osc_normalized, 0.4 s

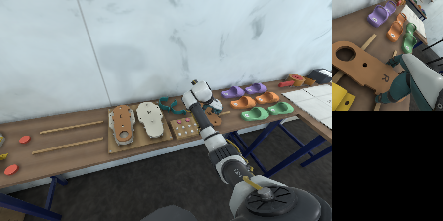R 461 -560 15, 0 -1 -100, -22 -98 1, 86, tips 15 -2 125, 24 98 126, 6 100 125, -10 40 60, -21 40 54. Base. Head -30 40. Camera 112 -47 583, 60 -38 -71, -49 -87 5

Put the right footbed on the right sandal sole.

[0.005, 0.003, 0.133, 0.000, 0.000, 0.000, -0.49, 0.000, 0.000, 0.000, 0.000, 0.000, 0.000, 0.000, 0.000, 0.000, 0.001, 0.006, -0.015, 0.000, 0.002, -0.007, 0.000, 0.000, 0.000, 0.000, 0.000]
